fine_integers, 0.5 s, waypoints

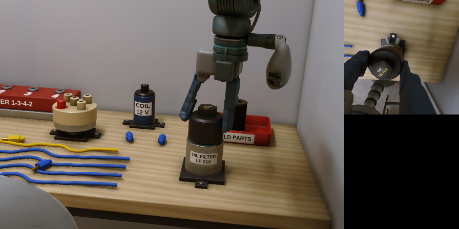R 590 -284 114, 0 0 -100, -22 -97 0, 71. Camera -271 -270 429, 94 10 -33, 12 -99 4
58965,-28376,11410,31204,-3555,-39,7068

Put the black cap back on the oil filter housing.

59010,-28395,11449,31250,-3858,-144,8377
